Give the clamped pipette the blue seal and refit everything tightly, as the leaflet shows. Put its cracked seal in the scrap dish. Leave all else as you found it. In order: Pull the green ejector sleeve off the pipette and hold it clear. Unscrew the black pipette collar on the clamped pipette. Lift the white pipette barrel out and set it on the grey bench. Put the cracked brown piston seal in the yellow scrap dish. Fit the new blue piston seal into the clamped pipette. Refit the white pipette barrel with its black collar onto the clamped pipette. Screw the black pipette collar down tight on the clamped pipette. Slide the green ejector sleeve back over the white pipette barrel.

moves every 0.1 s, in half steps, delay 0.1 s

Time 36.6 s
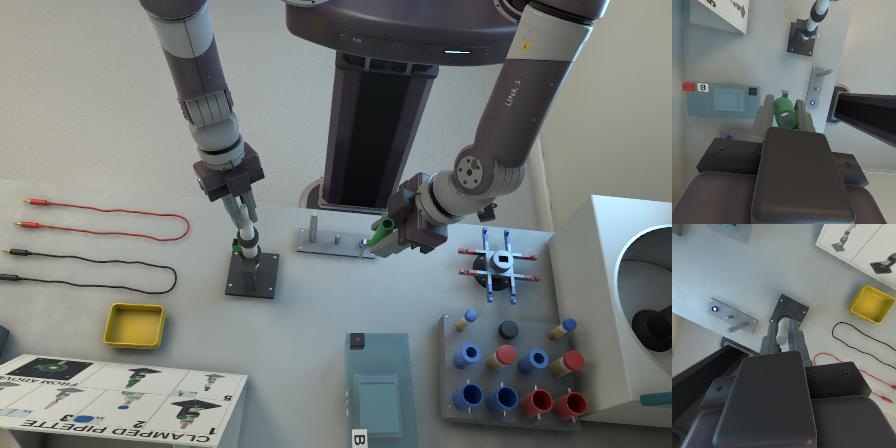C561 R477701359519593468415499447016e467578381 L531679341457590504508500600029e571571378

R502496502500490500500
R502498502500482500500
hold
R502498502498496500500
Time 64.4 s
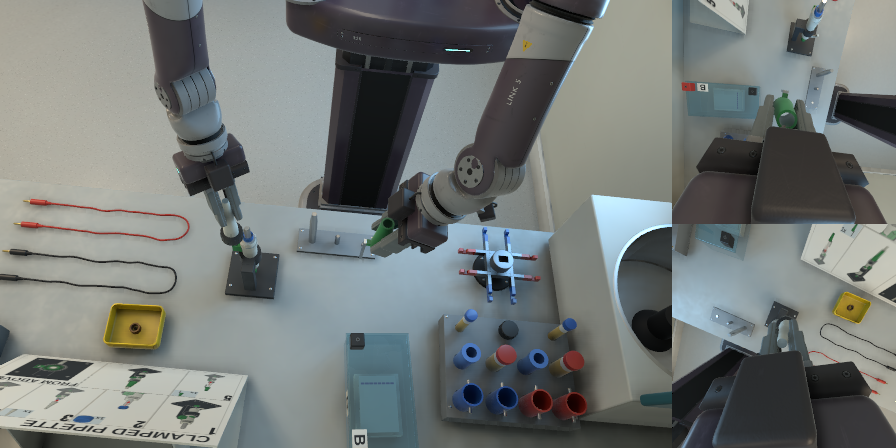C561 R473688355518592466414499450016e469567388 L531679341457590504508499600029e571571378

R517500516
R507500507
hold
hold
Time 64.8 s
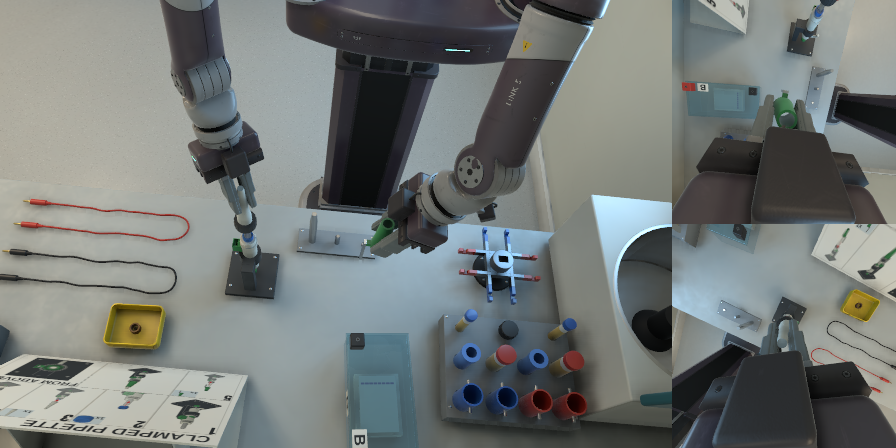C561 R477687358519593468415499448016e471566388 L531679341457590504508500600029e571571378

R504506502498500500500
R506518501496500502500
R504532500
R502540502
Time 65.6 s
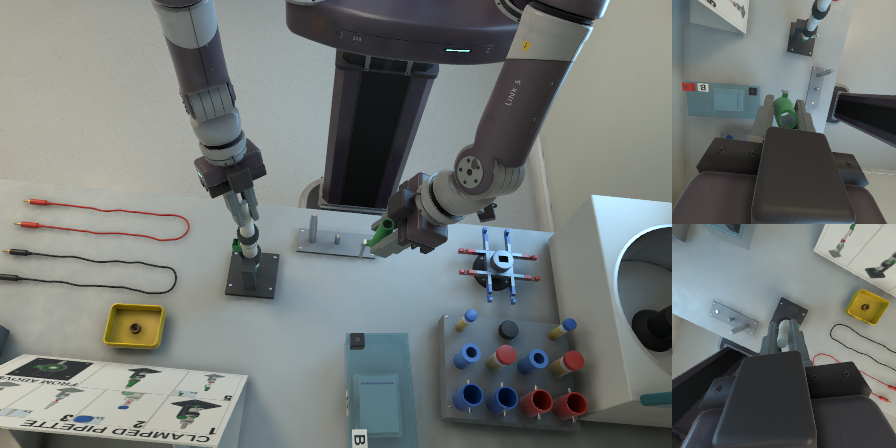C561 R477698358519592466415498447016e469575383 L531679341457590504508500600029e571571378

R502516502
R502510502
R502506502
R502502500500500500532
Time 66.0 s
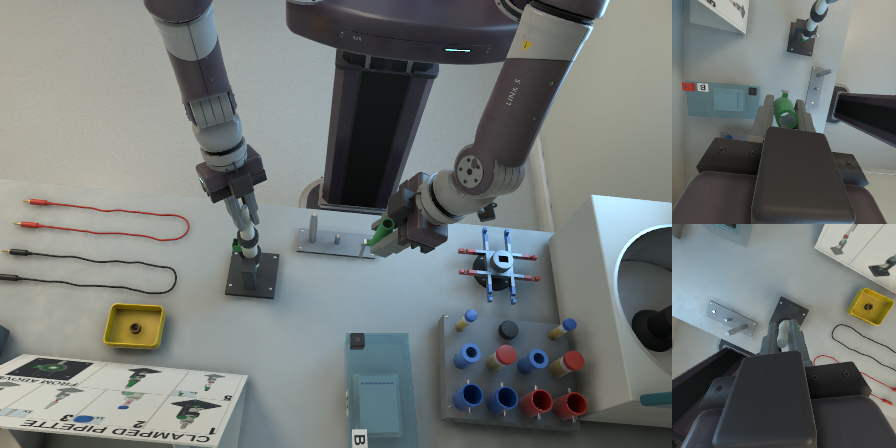C561 R477702358519592466415498448016e468579382 L531679341457590504508500600029e571571378

hold
hold
hold
hold
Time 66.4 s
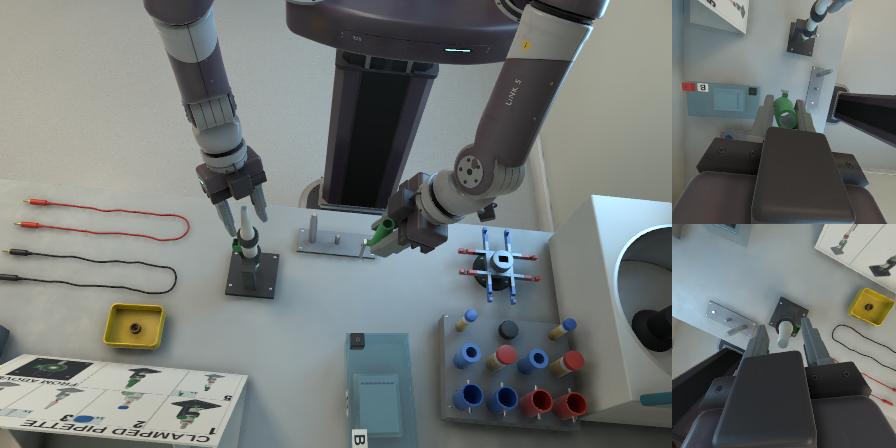C561 R477702358519592466415498448048e468580381 L531679341457590504508500600029e571571378

hold
R502500504492498497500
R501502506487496491500
R499502506481494486500
R497504506479494484500
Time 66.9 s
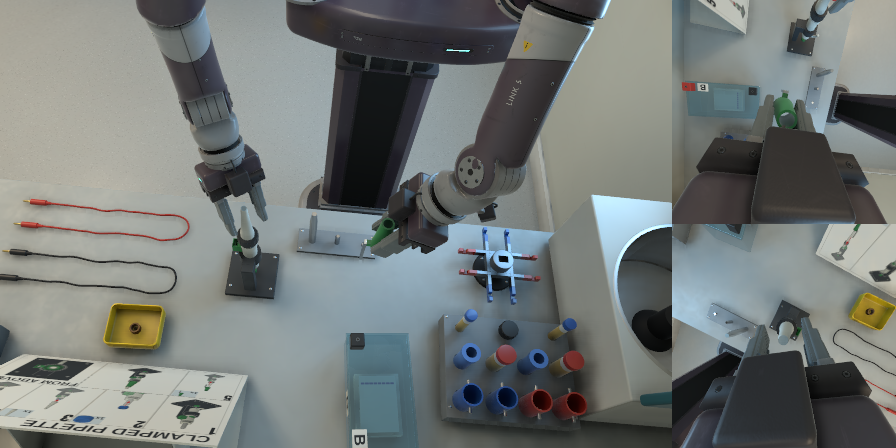C561 R477703358523589461416498446048e465582382 L531679341457590504508500600029e571571378

R499506506477494484500
R502506502475494484500
R502508500473494484500
R504510502474494482500
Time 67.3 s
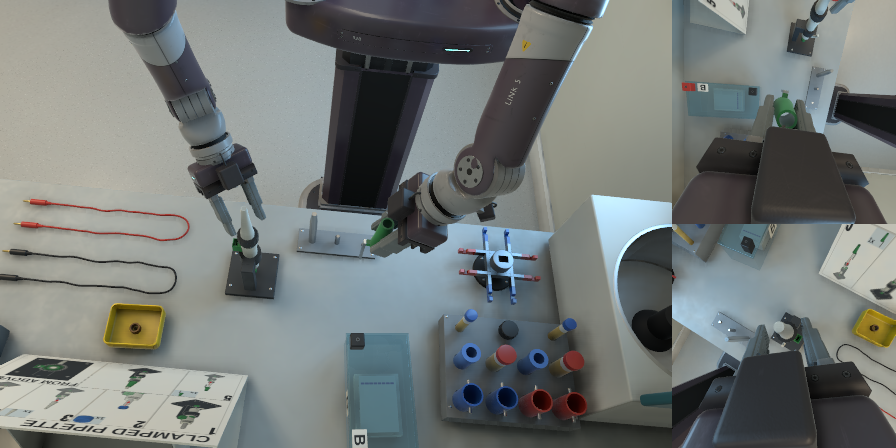C561 R477704359536578448418499442048e455589386 L531679341457590504508500600029e571571378

R502510502472494479500
R502512502470492479500
R502514502470492479500
R502514502470492477500
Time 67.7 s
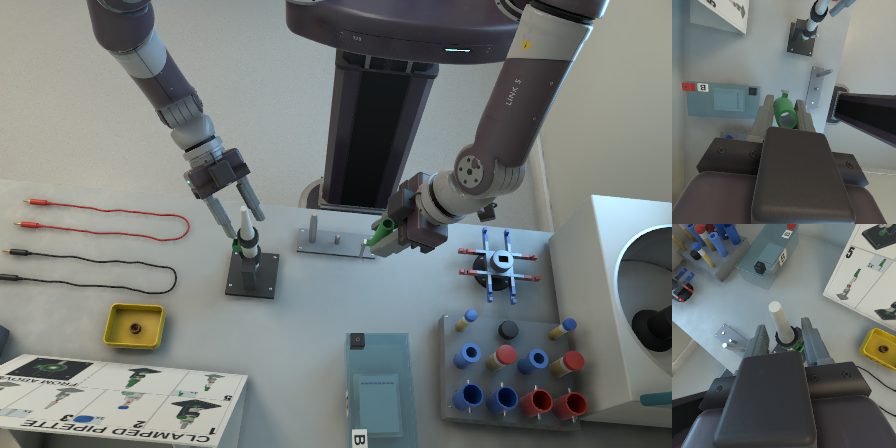C561 R477707359549560437422498438048e444603391 L531679341457590504508500600029e571571378

R502516500472494477500
R502518500472494477497
R504518500472492475497
R506518499472492475500
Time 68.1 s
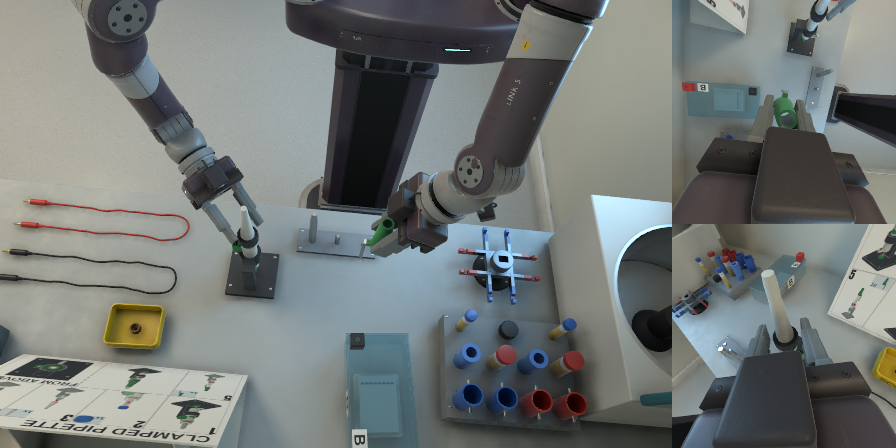C561 R477711359561536430425498434045e437620397 L531679341457590504508500600029e571571378

R506516499478494482500
R506510501483496486500
R504504500
R502502500
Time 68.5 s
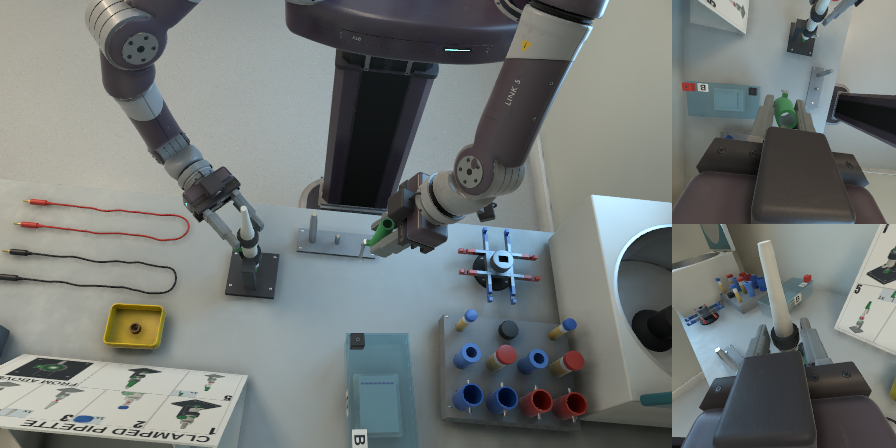C561 R478715358568517429428498430045e438636400 L531679341457590504508500600029e571571378

R502500502500502500500
hold
hold
R502498500500500500460
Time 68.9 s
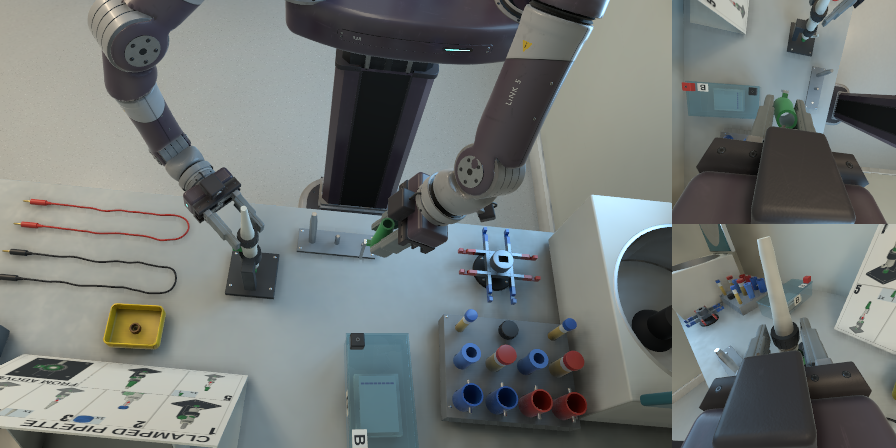C561 R478715358568516428428498431045e438637400 L531679341457590504508500600029e571571378

R502498500500500500460
R502498502500500500490
R502498502500500500490
R502498502500500500490
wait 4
R502498500500514500500
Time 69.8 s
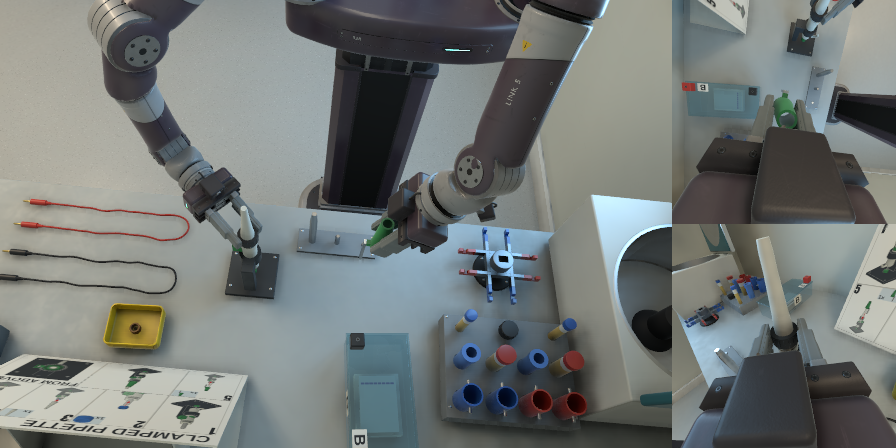C561 R478715358568517429428499431037e438637400 L531679341457590504508500600029e571571378

R500498500500528500500
R500498500500532500500
R500498500500528500511
R500498500500518500500
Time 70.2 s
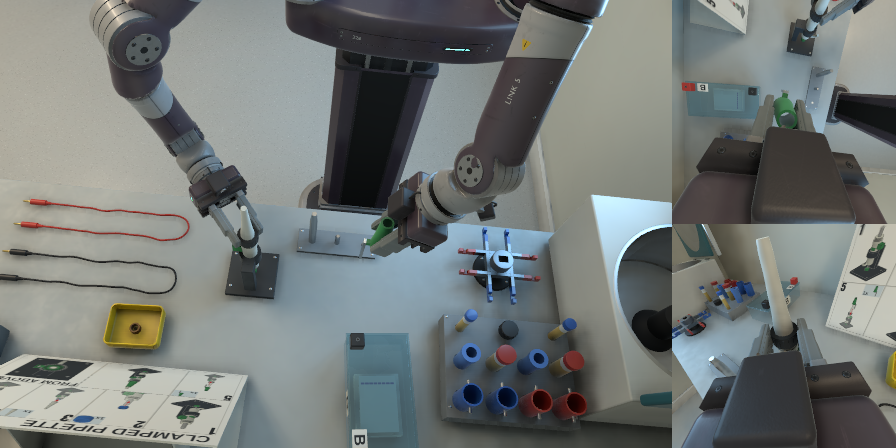C561 R477715358555517418417499444037e438638401 L531679341457590504508500600029e571571378

hold
hold
R502496504500498500500
R491496505500486500500
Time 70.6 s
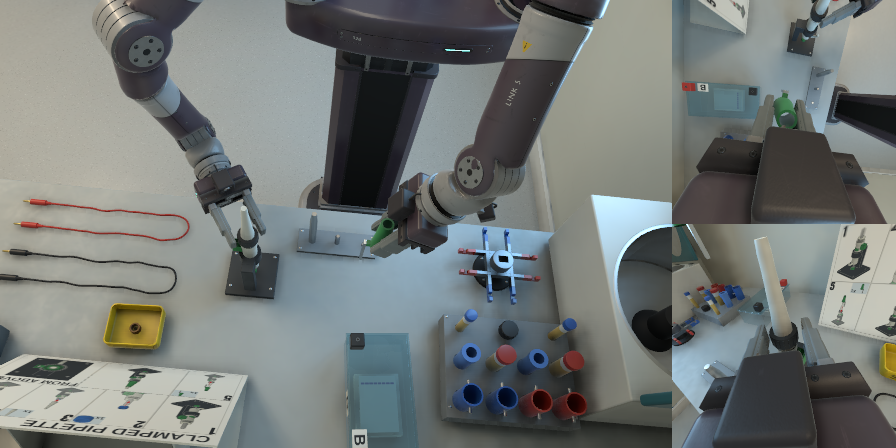C561 R477715358549517414413499450048e439638401 L531679341457590504508500600029e571571378

R486496503500476500500
R499498488500480500500
R519498472
R528498462500500502500
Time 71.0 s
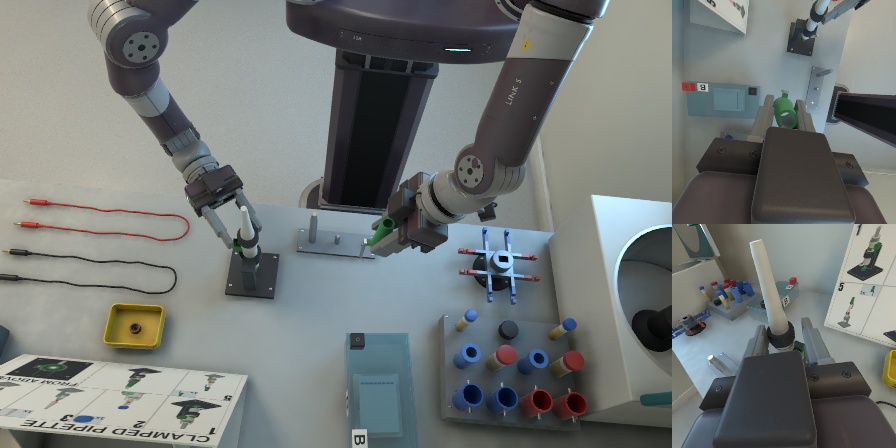C561 R476715357559517421420499440049e438637401 L531679341457590504508500600029e571571378

R530498461
R528498460
R523498464
R522498484
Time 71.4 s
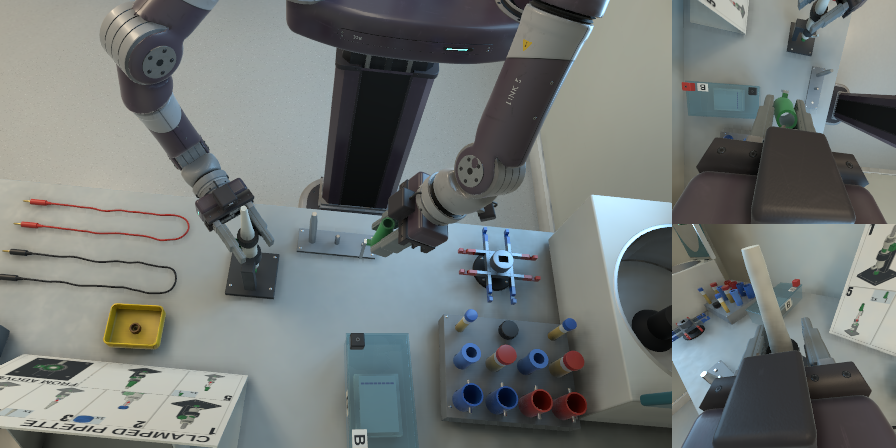C561 R482715350559517421420499440049e444637393 L531679341457590504508500600029e571571378

R518498506
R504498524
R487496535
R480498540
